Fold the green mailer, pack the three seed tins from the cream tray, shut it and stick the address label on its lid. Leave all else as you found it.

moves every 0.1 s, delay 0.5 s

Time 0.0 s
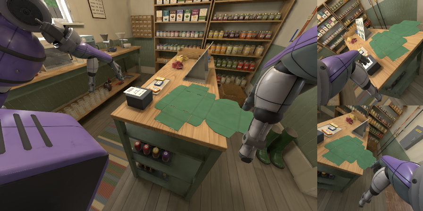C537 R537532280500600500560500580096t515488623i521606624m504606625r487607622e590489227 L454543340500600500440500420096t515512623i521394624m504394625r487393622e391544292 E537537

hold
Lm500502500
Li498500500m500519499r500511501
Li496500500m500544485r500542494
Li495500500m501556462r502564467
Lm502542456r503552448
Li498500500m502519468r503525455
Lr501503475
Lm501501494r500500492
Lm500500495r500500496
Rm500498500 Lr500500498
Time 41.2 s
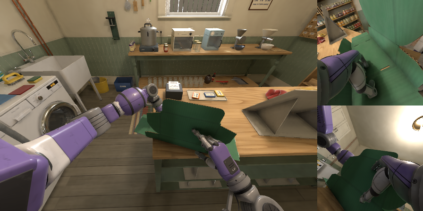C542 R537596306459551576476414544062t515495624i516601625m506544575r490540566e570604188 L508626342492597478404499529029t516484607i516422608m506456574r490460566e442575308 E520542

R503504522485501493500
R502502511
R501500496502500501500
R501499478512500506500
R502498468518500509500e502497444 Lt499504500
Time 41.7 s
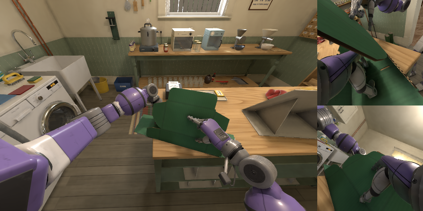C542 R539597322469576557464435567061t515495624i514599626m506544575r490540566e573606212 L508626342492597478404498529029t516483607i516422607m506456574r490460566e442575308 E520542

R502498467518500509500i500499500e504492446
R502499470516500508500e503490455
R503503467514500508500e481496456
R504506462513500508500e451502456
R504506455513501508500
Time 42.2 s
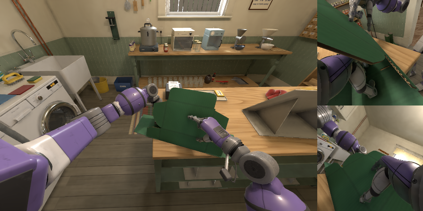C542 R539597316466569564467427560061t515495624i515598625m506544575r490540566e573606203 L508626342492597478404498529029t516484607i516422607m506456574r490460566e442575308 E520542

R506509450510501505500
R509513448506500503500i499501500
R513516447501500501500
R518517449497500498500i500501500
R526514456493499496500e508474469
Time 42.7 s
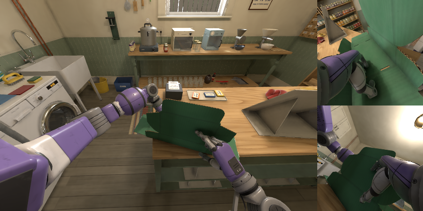C542 R540597299458546578478411541060t515495624i515597625m506544575r490540566e565604183 L508626342492597478404498529029t516484607i516422608m506456574r490460566e442575308 E520542

R536511463490499495500e521475473
R545506470489500495500e529477479
R545501477489500495500
R527499488
R509500497498500499500
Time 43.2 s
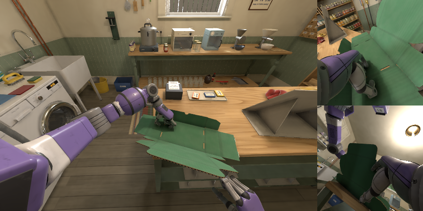C542 R548604270458543580479410538061t515495624i515598625m506544575r490540566e546594161 L508626342492597478404498529029t516484607i516422608m506456574r490460566e443575308 E520542

hold
hold
hold
hold
hold
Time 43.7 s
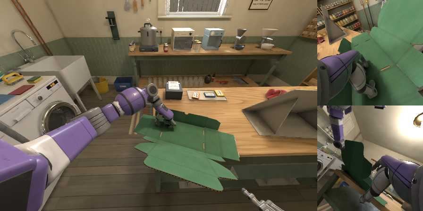C542 R566606257461558572473418551061t515495624i515598625m506544575r490540566e558583151 L508625342491597478404498529030t516484607i516422608m506456574r490460566e442575308 E520542

R500501501
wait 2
R502500505 L498508499t500504500
R512500526497500498500 L500501498500500500500
R522500548493500496500 L502493497
R526497552485497492500e577491532 L508488495501499499500
R524494542478495486500e588468533 L513487494503499499500t500498499i500501499
R519493527477493481500e580455533 L516491492503499499500t500497499i500502499
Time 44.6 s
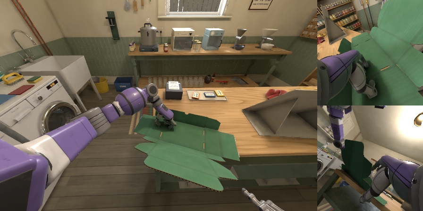C542 R566606257461558572472419551061t515495624i515598625m506544575r490540566e558583151 L508625341492597478404498529030t516484607i516422608m506456574r490460566e442575308 E520542

R513494516478490479500 L517495491503499499500
R508497508481487477500 L517498491503499499500
R505500503486484475500 L517500492504499499500i500501500
R503503499489481474500e529457534 L515507492503499499500
R503506497492482476500e513486526 L511511494502499499500
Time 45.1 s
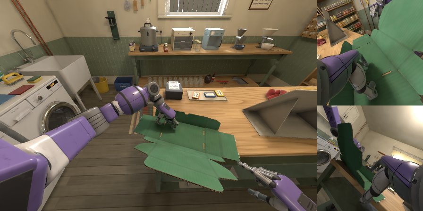C542 R576606277467576556460435565061t515495624i515598625m506544575r490540566e588580165 L511621339492598480404498529033t516487608i515420609m506456574r490460566e441575308 E520542

R502513498496488485500e502509514 L506513497
R499521500499496496500 L501512499
R499525500 L500512499
R499523501 L500509500
R498514500500500500500 L499508500
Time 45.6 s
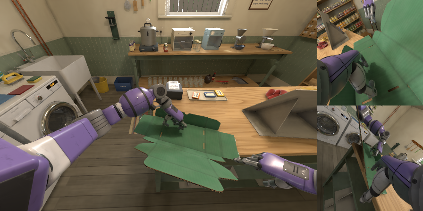C542 R582606280497597523424483562061t515495624i515598625m506544575r490540566e616552185 L520621335494599486404498527030t516484607i516422608m506456574r490460566e443577307 E520542

hold
R500501501
hold
hold
R495503503
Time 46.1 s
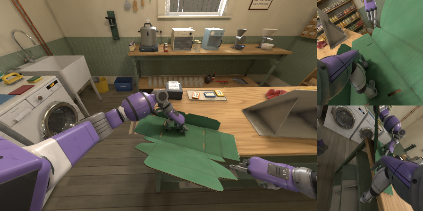C542 R582617280508598520416496554061t515495624i515598625m506544575r490540566e615561189 L522626335495599487403498526029t516484607i516422607m506456574r490460566e445579306 E520542

R490506504 Li500499501
R486505505
R487500507500499500500
R494491514500497500500 Li499499501
R502483522499494499500 Lt499501501
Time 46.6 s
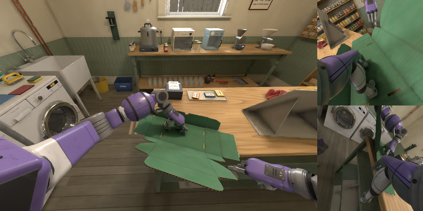C542 R582618280508598520416496554061t515495624i515598625m506544575r490540566e615561189 L522626335495599488403498526029t516484607i516422607m506456574r490460566e445579306 E520542

R503481525496491495500
R499481525493490492500
R495483523490491490500
R492484523488492490500
R488485522487495490500
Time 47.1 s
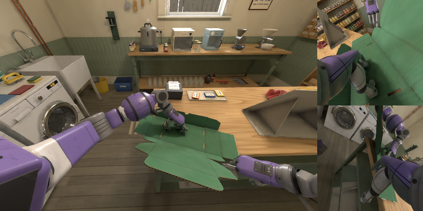C542 R577618284508598520415496553061t515495624i515598625m506544575r490540566e613567193 L522626335495599488403498526029t516484607i516422607m506456574r490460566e445579306 E520542

R485486521487497490500
R479489517489500493500
R473492513491501497500i499502500 Lt499501500
R470498507494501499500
R469504501498501500500
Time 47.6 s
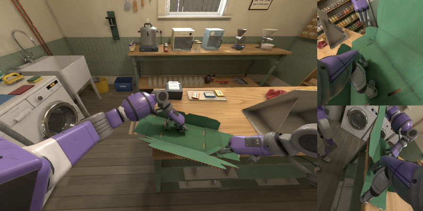C542 R576608296519598508408515537060t515495624i515597626m506544575r490540566e611573219 L522626335494599488403498526029t516484607i516422607m506456574r490460566e445579306 E520542

R471510494i500502499 Li499498502
R477511491i500503499
R494499498
R511484507
R518474510i501501499e508482507
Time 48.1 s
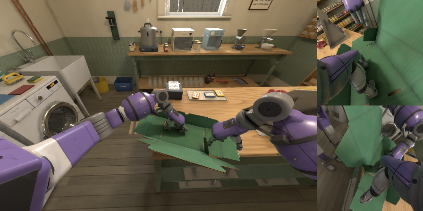C542 R564603303530595490410531531060t515495624i515597626m506544575r490540566e603574242 L522626335495599488403498526029t516484607i516423607m506456574r490460566e445579306 E520542

R516470507e512475507
R514468504i500499500e514472506
R514472505500501500500i500499501e513473504 Lt498501501i499497502
R518486517500507501500e507482505
R524500530500513501500
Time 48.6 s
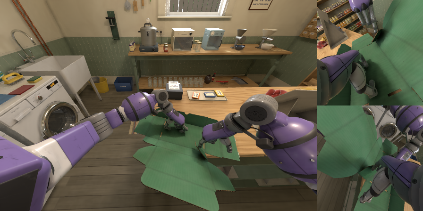C542 R557602301530595490410531531061t515495624i514599625m506544575r490540566e601576244 L522626335495599488403498526029t516484607i516423607m506456574r490460566e445579306 E520542

R527508535500516501500
R527508536501516501500
R527509537501517500500
R527509536501516500500
R527509535502516500500 Li499496501
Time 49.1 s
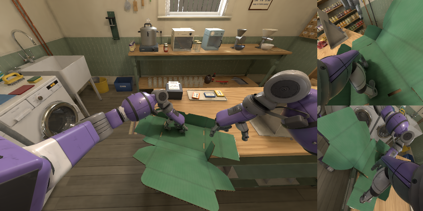C542 R565588306529595489412530535061t515495624i515599625m506544575r490540566e607563247 L522626335495599488403498526029t516484607i516423608m506456574r490460566e445579306 E520542

R527510535502516500500
R522519529501514500500
R516529521501510500500 Lt498502500
R507537507501505500500
R501539494
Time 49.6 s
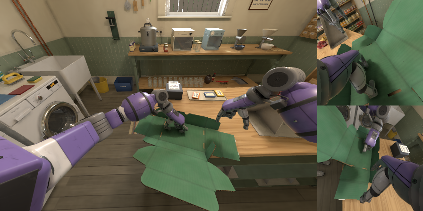C542 R580592325522596481426529560061t515495624i515598626m506544575r490540566e604561254 L522626335495599488403498526029t516484607i516423608m506456574r490460566e444579306 E520542

R496521483
R492501475501498499500
R486492475500497499500
R480493479499497500500e509501485 Li499497502
R474494485500496501500
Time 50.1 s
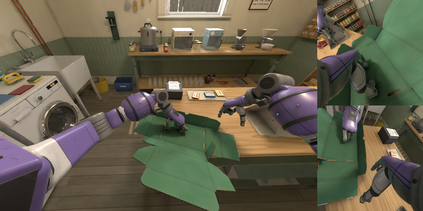C542 R589605337516596478440527575061t515495624i515598626m506544575r490540566e598562259 L522626335495599488403498526029t516484607i516422607m506456574r490460566e445579306 E520542

R470494491500496501500
R470495501499496501500i501500499
R472497510499496500500i501501499 Lt499501500
R475500518499497500500
R479502524500497500500
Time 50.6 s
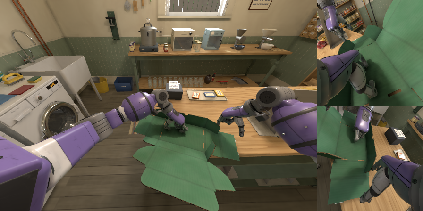C542 R582607325519596480438527573060t515495624i514598626m506544575r490540566e604568248 L522626335495599488403498526030t516484607i516422607m506456574r490460566e444579306 E520542

R485505528
R490506525i500502500
R499498505i500503500
R506488483
R509479478
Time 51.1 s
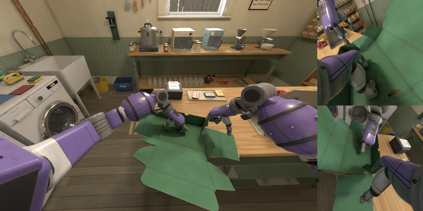C542 R568605327519596480433528569060t515495624i515597625m506544575r490540566e599568254 L522626335495599488403498526030t516484607i516422608m506456574r490460566e445579306 E520542

R509474482500501501500
R509471488i500499500
R509472491499502500500
R506482495
hold
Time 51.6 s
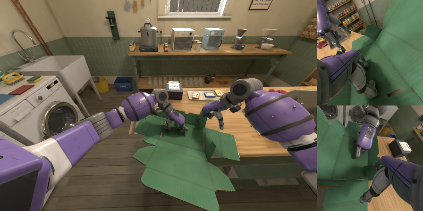C542 R564604332520596481432527568061t515495624i515599625m506544575r490540566e596567259 L523626335495599487403498526030t516484607i516422608m506456574r490460566e445579306 E520542

R500500501
Li499498501
hold
R501501500500498501500t500503500i499497500 L499504500t499504504i499494505
R505500497504490505500t500508500i499491499 L499483500t498512511i499487513
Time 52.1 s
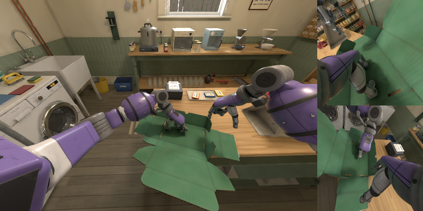C542 R568590325519596481434527570061t515495624i515598625m506544575r490540566e601563255 L522626335495599488403498526030t516484607i516422608m506456574r490460566e445579306 E520542

R508499493507483510500t501510496i500488492 L498459500t498516516i499482518e492484509
R506498490508480513500t500511490i500488488 L493446499t499516513i500485512e487479510
R500500491508479513500t500512484i501489484 L484449497501499499500t501510507i501494505e480482507
R486501496507480510500t500509487i500496492 L467463495503497499500t502503502
R471503502504484507500t501505491i501497494 L451479494504495499500t501501500i500501500
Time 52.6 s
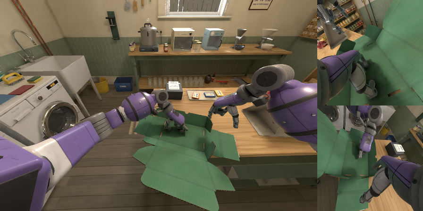C542 R568590325519596481433527569060t515496624i515598625m506544575r490540566e602563255 L522626335495599487403498526030t516484607i516422608m506456574r490460566e445579306 E520542

R458505507501490504500t500502498i500499500m500500499r500500499 L443488493504494498500
R454511510498496501500t500504500i501495500m500500497r500500498 L441492491504495498500
R460522512494498500500t500501500i500499499m500499500r500500499 L442495490505495498500
R470535514491499501500t500503499i500497498m500499499r500500499 L444499487506494498500
R481545511492500501500t500505499i500496498m500500497r500500497 L447509481508493498500
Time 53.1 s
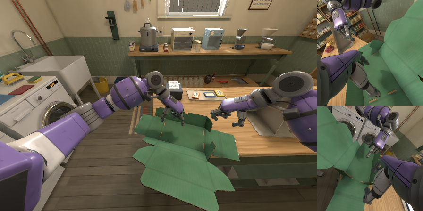C542 R567589321502600499409502542032t515514610i515579610m506544575r490540566e604567248 L514602333496599490403498524060t515504625i515402626m506456574r490460566e433570309 E520542

R490550507494501501500t500499499i500502499m500500501r500500501 L451519475510493497500
R496551503i500503500 L456525471512494497500
R499548501500500500500t500496500e491512496 L463526471512494497500e478412473
R501535500 L477526481508496498500
R501519500 L491525494
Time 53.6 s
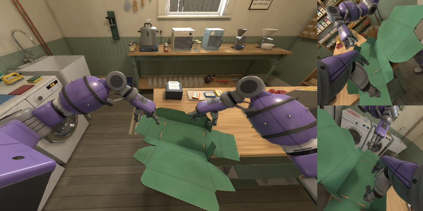C542 R547599327498600492405501532027t516517608i516576608m506543574r490540565e592571259 L484598328500600501401500513060t515504624i515402626m506456574r490460566e401562292 E520542

R499512501 L499526500
R499511500 L501524500
R500509499 L501515500
hold
hold
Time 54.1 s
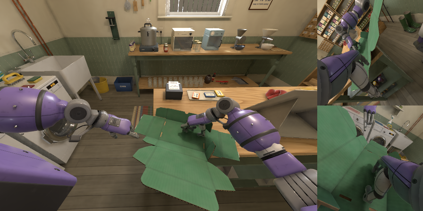C542 R544624329497599486405502532029t516516607i516578607m506543574r490540566e585578260 L463610316504598521400504502060t515504624i515402626m506456574r490460566e383528274 E520542

Ri499500501
Rt498500500 L500500501
hold
L500500502
hold
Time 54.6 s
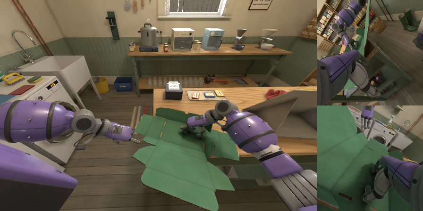C542 R544626329498599487405502533029t517516607i516578607m506543574r490540566e585579260 L463620315504598521400504502060t515504624i515402626m506456574r490460566e383536275 E520542

L500500502
Rt498500500i499501501
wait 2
L506504500
L512507498
L515505497
Rt497500500i499501502 L515500499
L512490508500502500500
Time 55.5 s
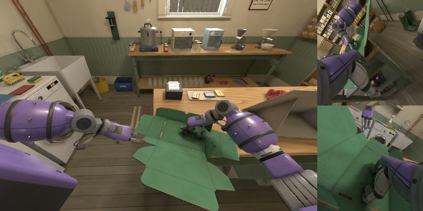C542 R544626329498599487405502532029t516516607i516578607m506543574r490540566e585579260 L463620316504598521400504502060t515504624i515402626m506456574r490460566e383536275 E520542

L510480518500505501500
L511477521500508505500
L514479520499509509500
L517481519498509512500
Ri499502501 L520483516496509515500
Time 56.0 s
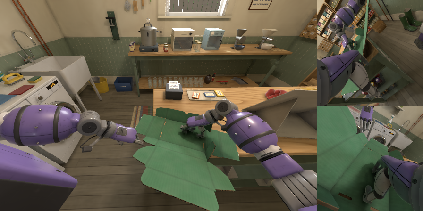C542 R544626329498599487405502533029t516516607i516578607m506543574r490540566e585579259 L469621315504598521400504502060t515504624i515402626m506456574r490460566e384544276 E520542

L522484513495507517500i500498499
L525485510495504517500i500497499
L528488504494501513500
Ri499502502 L530492498494499509500i500496499
L530497490496499505500
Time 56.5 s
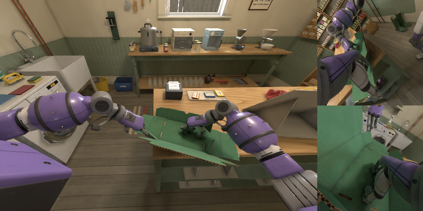C542 R544626329497599487406502533029t516516607i516577607m506543574r490540566e585579259 L476610325493598519402489518059t515504624i515404626m506456574r490460566e396561288 E520542

Ri499503502 L528503483
L522510478
L515512478
L505500494
L495484513
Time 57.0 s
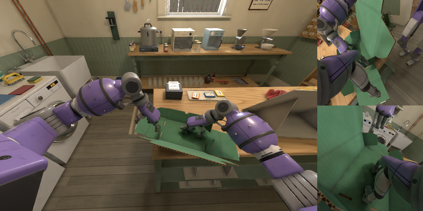C542 R544626329497599487406502533029t516516607i516577607m506543574r490540566e585579259 L488603327472595510408470525060t515504624i515403625m506456574r490460566e416567302 E520542

L491474518
L491471515
L492470512i500501500
L492471513499499500500
L494487525499493500500
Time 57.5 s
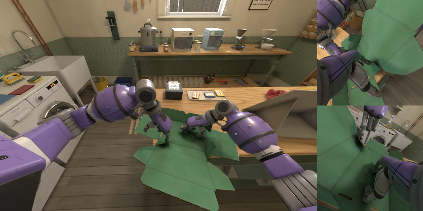C542 R544626329497599488406502533029t516516607i516578607m506543574r490540566e585579259 L497604319470595509408469525061t515504624i515401625m506456574r490460566e422570305 E520542

L497502539500486500500
L499510544500484500500
L499511546500484499500
Ri499504502 L498512547501484499500
L498512546501484499500
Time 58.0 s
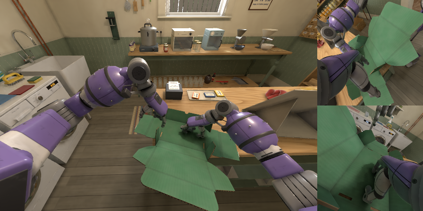C542 R544626329497599488406501533029t516516607i516578607m506543574r490540566e585579259 L493589326471595508408470525060t515504624i515401625m506456574r490460566e422564308 E520542

L499511546501484499500
L499512544501484499500
L498520538501486499500
L498529528502490500500
Rt497499501 L498537512502494500500
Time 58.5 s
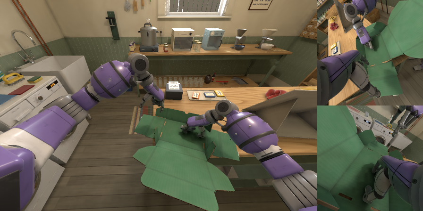C542 R544626329497599488406502533029t516516607i516578607m506543574r490540566e585579259 L491593348471596498404471498060t515504624i515402625m506456574r490460566e427563310 E520542

L497538497501498500500
L494520484
L493497476501502500500
L495489472500503500500e475499491
L500490470499503500500i500501501
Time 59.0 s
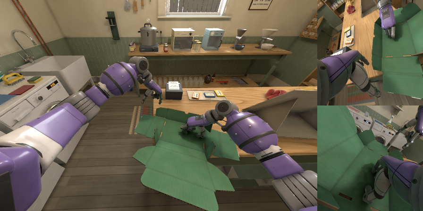C542 R544626329497599487406501533029t516516607i516578607m506543574r490540566e585579259 L490604369474596491408472471060t515504624i515402625m506456574r490460566e435564312 E520542

L509493471499503500500
L517494473499504500500i501501501
L524495481499504500500
L530496489499504500500
L533498499499504500500
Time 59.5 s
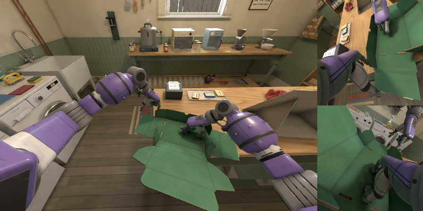C542 R544626329497599487406502533029t516516607i516578607m506543574r490540566e585579259 L487608358473596493408472473060t515504624i515401625m506456574r490460566e424567307 E520542

L533501507500504500500i501498499
Rt496500500 L530506514i501497499
L524506516
Ri499505502 L505498504i500496499
L486489490
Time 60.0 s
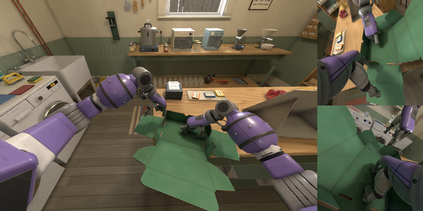C542 R544626329497599487406502533029t516516607i516578607m506543574r490540566e585579259 L497605347473596494406472478059t515504624i515404626m506456574r490460566e428569308 E520542

L479480488
L482474492500499500500
L486470495499498500500i500501500
Ri499504502 L488471497i499501500
L493483500
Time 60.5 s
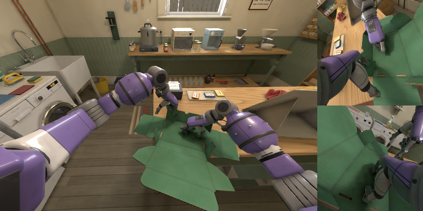C542 R544626329497599487406501533029t516516607i516578607m506543574r490540566e585579259 L509605351472596495406472482060t515504624i516402625m506456574r490460566e440568311 E520542

Rt497499500 L498495501
hold
hold
hold
hold
